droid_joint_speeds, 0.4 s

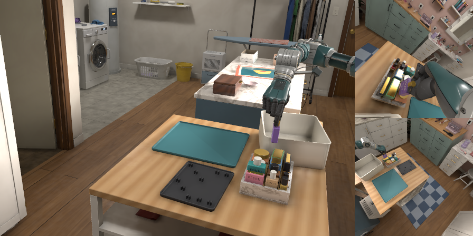R joints 69 107 -66 113 97 -53 1, 387 -448 204, 4 1 -100, 99 13 4, 4, tips 15 33 124, 15 60 126, 7 45 63, -10 42 56, -22 42 51. Torso joints 661. Base. Camera 1447 -127 618, -77 -53 -37, -58 81 4

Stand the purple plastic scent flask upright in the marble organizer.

[-0.17, -0.48, 0.14, 0.17, -0.81, -0.14, 1.06, 1.00, 0.000, 0.000, 0.000, 0.000, 0.000, 0.000, 0.000, 0.000, 0.000, 0.000, 0.000, 0.000, 0.000, 0.000, 0.000, 0.000, 0.000, 0.000, 0.000]
